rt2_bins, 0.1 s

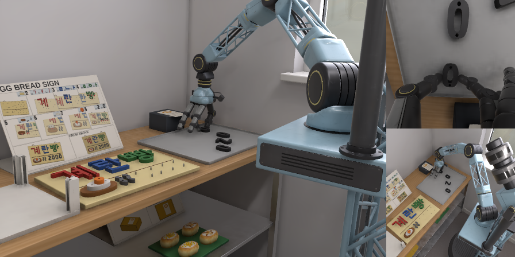R 745 -395 27, 1 0 -100, 9 100 0, 33, tips 0 -30 176, 30 119 162, 0 26 178, -30 118 162. Camera -266 1140 490, 55 -80 -25, -82 -58 3

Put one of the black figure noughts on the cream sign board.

0 127 128 135 128 128 128 225 128 128 128 128 126 129 128 128 128 128 128 128
